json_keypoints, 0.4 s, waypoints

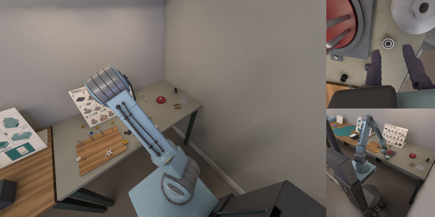R 463 -31 853, 6 -16 -98, -93 -38 0, 32. Base. Camera 5 135 1512, 57 -44 -70, -61 -79 0
{"arm": {"points": [455.2, -11.9, 970.7, 486.8, -21.7, 852.5, 438.9, -41.2, 852.6]}, "base": [0.0, 0.0, 0.000]}

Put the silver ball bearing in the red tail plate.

{"arm": {"points": [454.0, -11.8, 936.2, 485.7, -21.4, 818.0, 438.0, -41.3, 818.1]}}
